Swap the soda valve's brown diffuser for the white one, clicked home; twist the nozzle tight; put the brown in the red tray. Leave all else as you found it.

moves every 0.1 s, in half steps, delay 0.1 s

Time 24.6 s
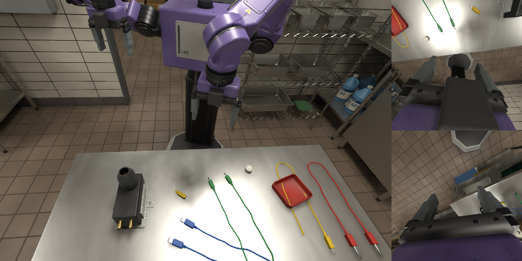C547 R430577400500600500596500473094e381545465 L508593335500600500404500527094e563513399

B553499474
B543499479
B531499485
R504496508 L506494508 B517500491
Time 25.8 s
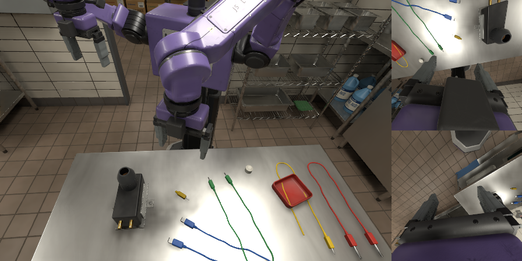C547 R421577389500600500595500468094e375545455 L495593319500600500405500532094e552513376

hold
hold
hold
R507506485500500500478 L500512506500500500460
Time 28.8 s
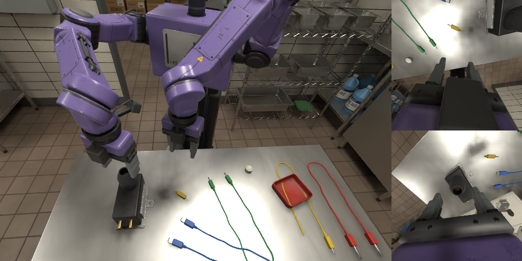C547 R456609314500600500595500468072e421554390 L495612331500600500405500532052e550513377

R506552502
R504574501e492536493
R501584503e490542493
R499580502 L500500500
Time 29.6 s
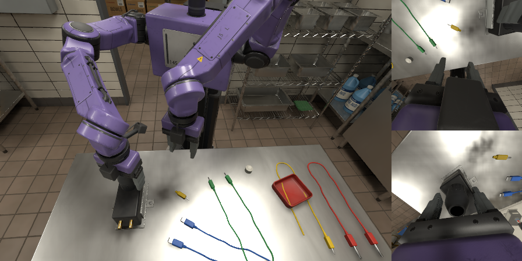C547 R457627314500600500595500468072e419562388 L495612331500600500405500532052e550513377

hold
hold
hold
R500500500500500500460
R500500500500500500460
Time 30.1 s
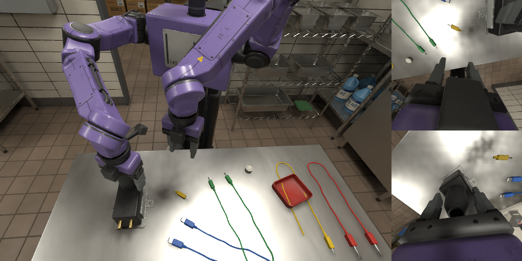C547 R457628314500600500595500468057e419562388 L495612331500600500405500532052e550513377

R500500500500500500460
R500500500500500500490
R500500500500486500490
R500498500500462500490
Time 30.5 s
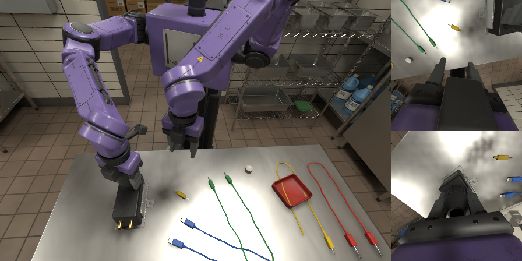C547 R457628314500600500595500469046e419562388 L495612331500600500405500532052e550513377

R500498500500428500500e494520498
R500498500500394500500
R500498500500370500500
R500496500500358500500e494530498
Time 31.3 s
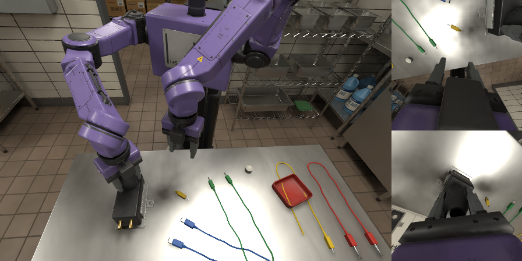C547 R457627314500600500556500583046e418570388 L495612331500600500405500532052e550513377

R502496501500352500500e499532497
R502494501500352500500
R502494501500352500500
R502494501500352500500e505524497
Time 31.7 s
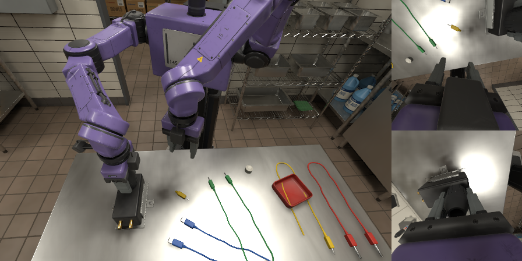C547 R457627314500600500477500597046e417574388 L495613331500600500405500532052e550513377

R502494501500352500500
R502494501500352500500e504528501
R502494501500360500500
R502492501500370500500
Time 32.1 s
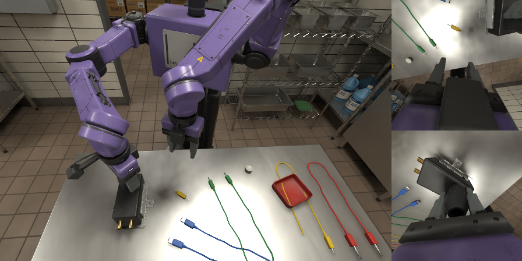C547 R457627314500600500414500550046e418578388 L495612331500600500405500532052e550513377

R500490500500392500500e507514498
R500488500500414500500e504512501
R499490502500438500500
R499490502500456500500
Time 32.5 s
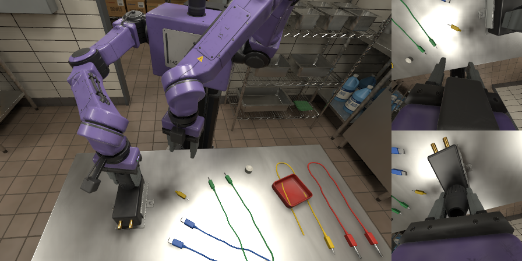C547 R457625314500600500400500496046e419580388 L495613331500600500405500532052e550513377

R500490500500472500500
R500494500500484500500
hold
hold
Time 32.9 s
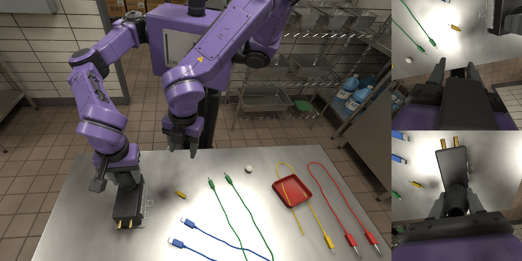C547 R457624314500600500401500487047e419580388 L495612331500600500405500532052e550513377

hold
hold
R499496502
R499482502
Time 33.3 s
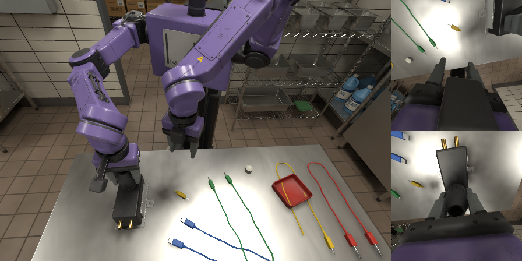C547 R457624314500600500401500487046e419580388 L495613331500600500405500532052e550513377

R499464502
R497438501
R491422503e501464498
R465430512
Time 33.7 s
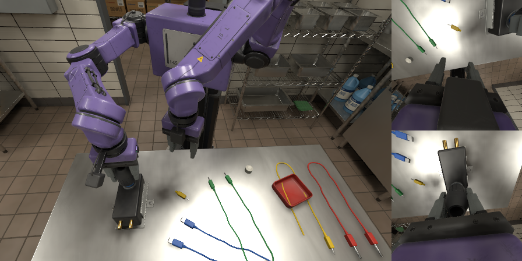C547 R457616314500600500401500487046e418575388 L495613331500600500405500532052e550513377

R436452522 L498500499
R399476535 L487500496
R371490543e403504549 L468500488
R355498549e400512559 L439498474
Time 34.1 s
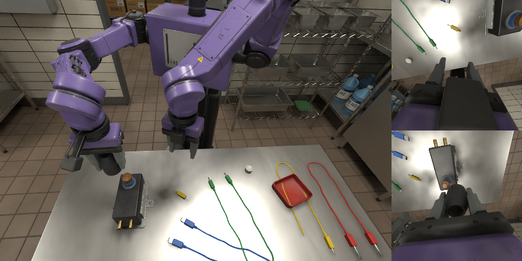C547 R444610318500600499401500487046e408573392 L494613330500600500405500532052e549514376

R352500550e407516563 L410498461
R365500548 L386498449
R384500541 L373502443
R413502531 L369500442
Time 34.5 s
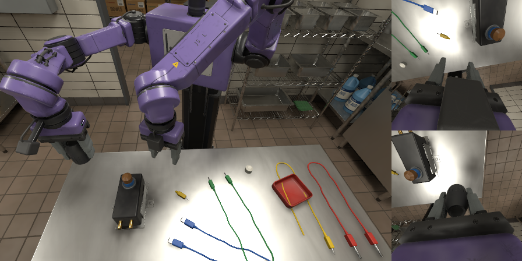C547 R422610325500600499401500487046e393576402 L478612323501600500405500532052e536521371

R441502521 L376502446
R467500511 L396512457
L420526467
L452540479
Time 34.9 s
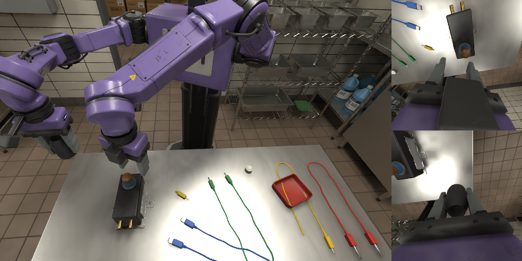C547 R414610328500600500401500487046e390576406 L460614315501600501405500532052e522535366

L476550488
L491548495
L498540499
hold
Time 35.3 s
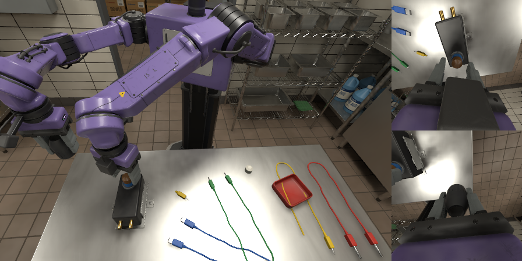C547 R414610328500600500401500487046e390575406 L457621314500600500405500532052e519541365

L500512500
hold
hold
hold
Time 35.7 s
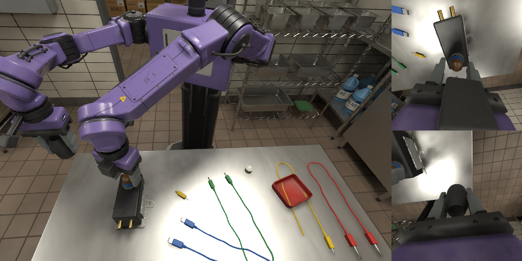C547 R414610328500600500401500487046e390576406 L457623314500600500405500532052e519542364

L500500500500500500460
L500500500500500500460
L500500500500500500460
L502498501500500500475
hold
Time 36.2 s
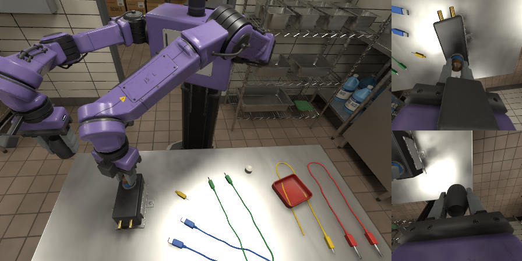C547 R414610328500600500401500487046e390576406 L457623314500600500405500532024e519542364

L502492501
L502484501
L502472501
R501498503 L502460501
L502460501
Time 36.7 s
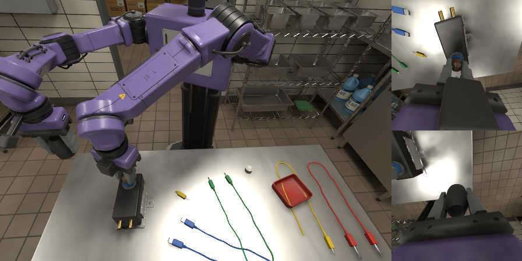C547 R414610328500600500401500487046e390575406 L457619314500600500405500532024e519540365

L500460500
L500472500
L500484500
hold
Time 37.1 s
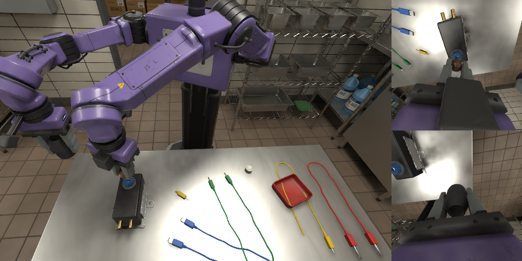C547 R414610328500600500401500487046e390576406 L457614314500600500405500532024e520539366

hold
hold
hold
L513500506
L531502514
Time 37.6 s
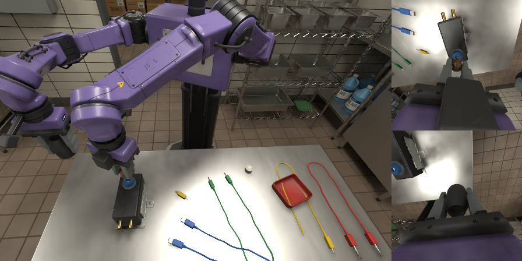C547 R414610328500600500401500487046e390576406 L457614314500600500405500532024e520538366

L564502529e554440509
L594504542e575422515
L619504554e593412523
L634506561
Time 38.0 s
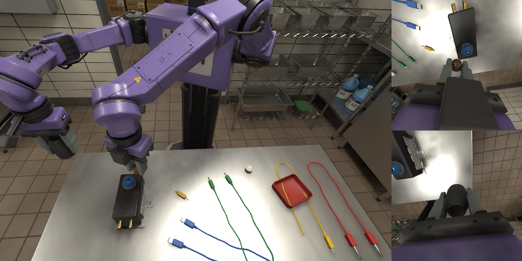C547 R414610328500600500401500487046e390575406 L472615320500600499405500532024e530527368

L639512565
L639522565
L629544562
L613570552
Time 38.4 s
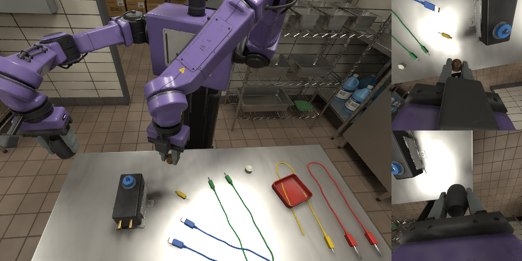C547 R414610328500600500401500487046e390575406 L491618329499600499405500532024e545516374

L582598538
L550618522
L524618512e470542457
L509606505
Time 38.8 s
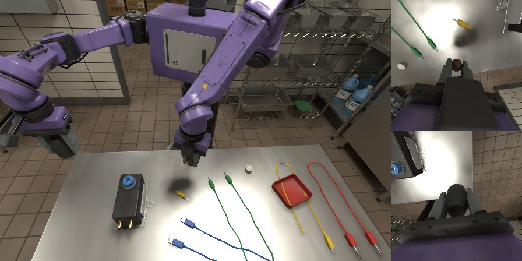C547 R414610328500600500401500487046e390575406 L502637334500600501405500532024e546519371

L503582503
L502560501
L502540501
L500528500
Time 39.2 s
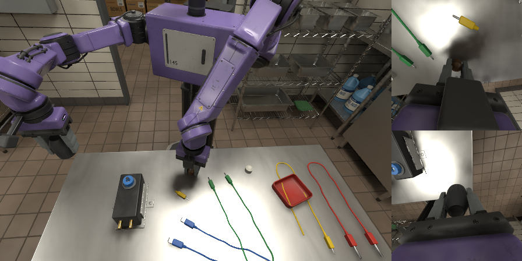C547 R414610328500600500401500487046e390575406 L502647334500600500405500532024e541524366

L500518500
hold
hold
hold
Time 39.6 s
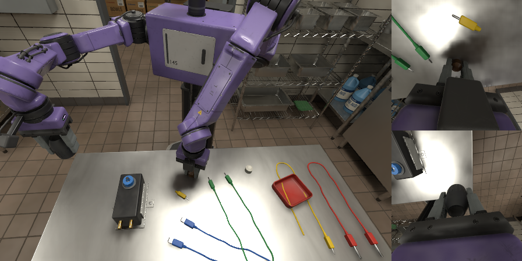C547 R414610328500600500401500487046e390575406 L502649334500600500405500532024e540525365

L500500500500500500524
hold
hold
hold
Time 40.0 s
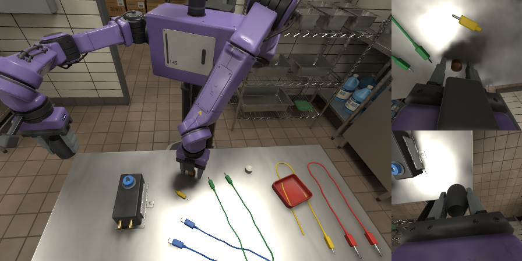C547 R414610328500600500401500487046e390576406 L502649334500600500405500532048e540525365

L499492502
L499478502
L502454501
L506422500
L523408501500500500507
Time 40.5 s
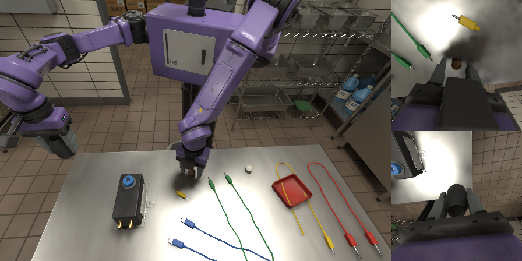C547 R414610328500600500401500487046e390575406 L502645334500600500405500532048e543522368

L551412505
L586434508
L616456511e601464538
L639474512e608472538
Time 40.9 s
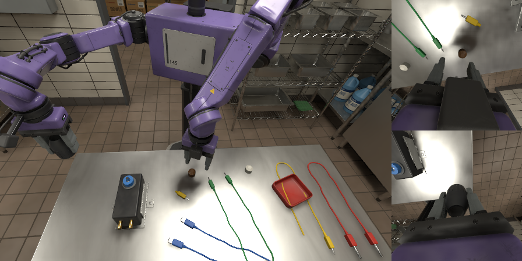C547 R414610328500600500401500487046e390576406 L511631335500600499405500532055e555514375

L648484515e611480541
L652488516e606484548
L650488518e603490553
L636502515e589498545
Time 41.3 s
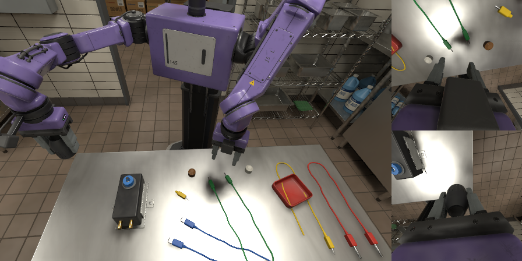C547 R414610328500600500401500487046e390575406 L537628337499600500405499532055e573511382

L615522513
L587548511
L555568505
L529570503
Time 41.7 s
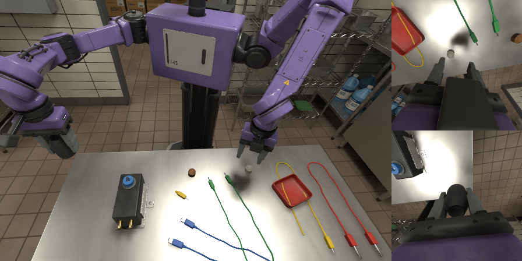C547 R414610328500600500401500487046e390576406 L552632339499600500405499532055e581513384

L510558501
L504538501
hold
hold
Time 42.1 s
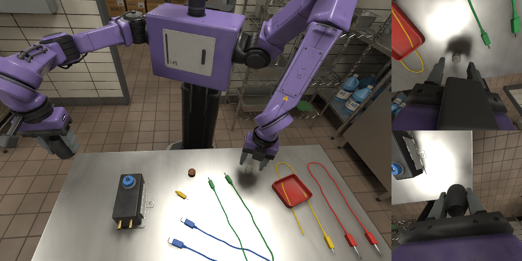C547 R414610328500600500401500487046e390576406 L554641339500600500405500532055e579515378

hold
hold
hold
L500510500
L501520503
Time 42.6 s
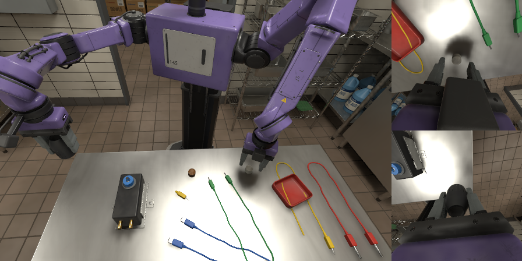C547 R414610328500600500401500487046e390576406 L554641340500600500405500532055e578516377

L502532501
L500536500
L500534500
L500528500
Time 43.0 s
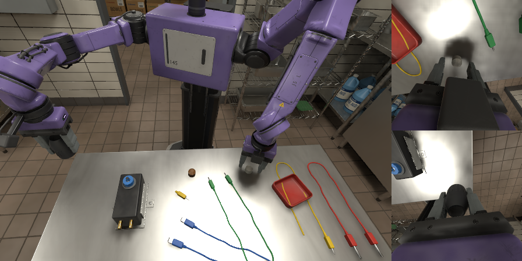C547 R414610328500600500401500487046e390576406 L554646340500600500405500532055e576518373

hold
L500508500500500500460
L500502500500500500460
L499500502500500500465
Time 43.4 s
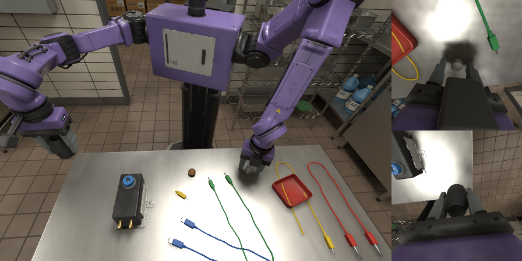C547 R414610328500600500401500487046e390576406 L554649340500600500405500532025e575519371

hold
L499498502
L500484500
L500462500e524484531
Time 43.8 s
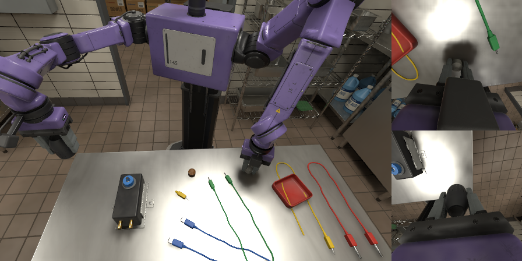C547 R414610328500600500401500487046e390576406 L554649340500600500405500532025e575519372

L500424500e542468561
L498394499e549460585
L488390498e539462583
L476402497
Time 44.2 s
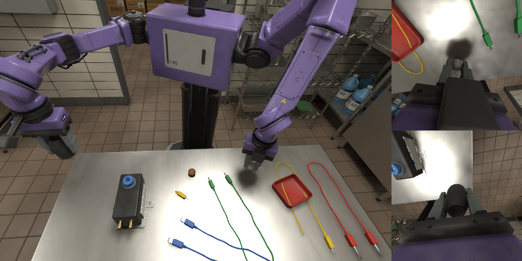C547 R414610328500600500401500487046e390575406 L554637339500600500405500532025e581513383

L468418494e462462553
L459426489e389450553
L429434480e362456538
L391442472
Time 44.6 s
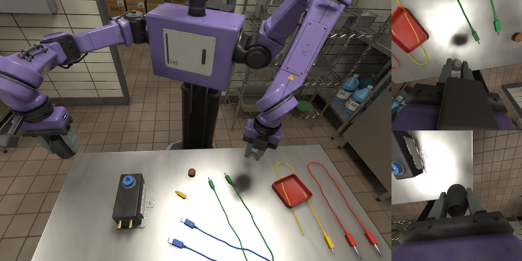C547 R414610328500600500401500487046e390576406 L549623338500600500405500532025e569506392

L360458464
L346474462
L343488459
L339492460
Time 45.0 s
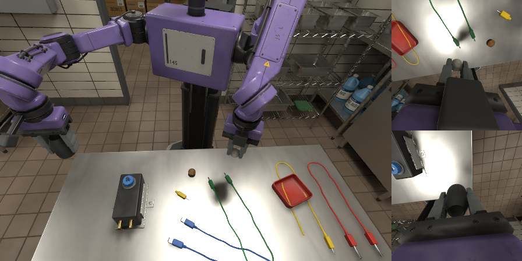C547 R414610328500600500401500487046e390576406 L528617333501600500405501532025e553507389

L338494462
L336494461
L338494462
L339494460
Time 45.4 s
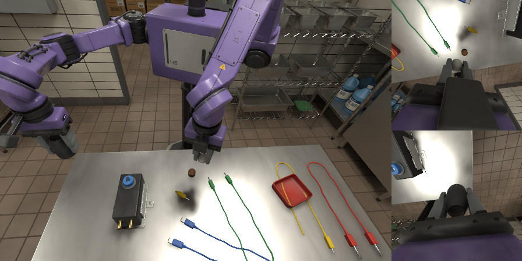C547 R414610328500600500401500487046e390576406 L503615326501600500405501532025e538513382

L339494460
L339494460e425576451
L344494462e436584444
L358496466e445592443
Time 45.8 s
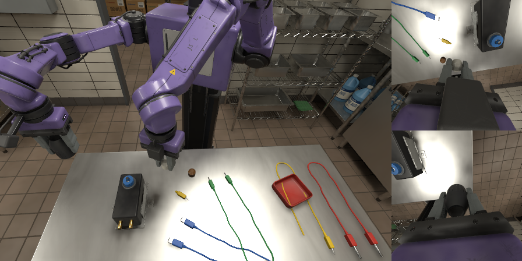C547 R414610328500600500401500487046e390576406 L477614319501600501405501533025e525524374

L386506470e455588450
L415518476e465580459
L449528482e480560471
L474530490e492540479
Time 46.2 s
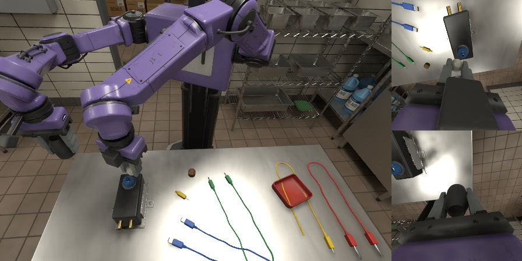C547 R414610328500600500401500487046e390575406 L458616315500600501406500533025e519537367

L492524493
L499512496
hold
hold
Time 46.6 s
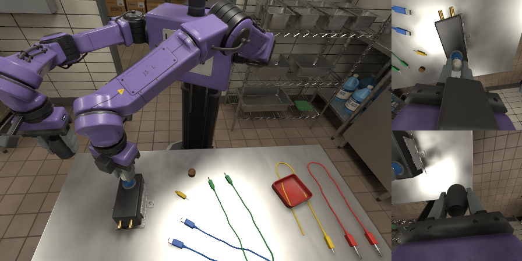C547 R414610328500600500401500487046e390575406 L457619314500600500405500532025e519540366

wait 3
L502506501
L502510501
L500514500
L500514500
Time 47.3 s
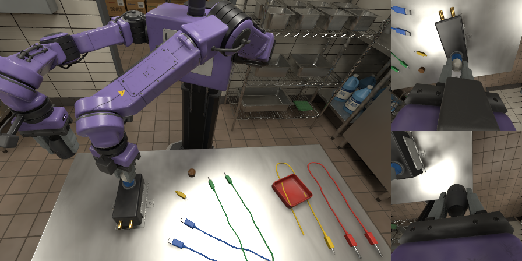C547 R414610328500600500401500487046e390575406 L457620314500600500405500532025e518541365

hold
hold
hold
hold
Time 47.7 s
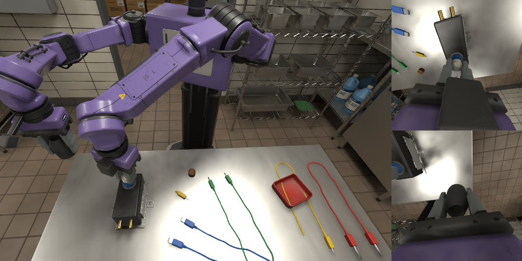C547 R414610328500600500401500487046e390575406 L457621314500600500405500532025e518541365

L500502500
L500506500
L500512500
L500516500
L500518500
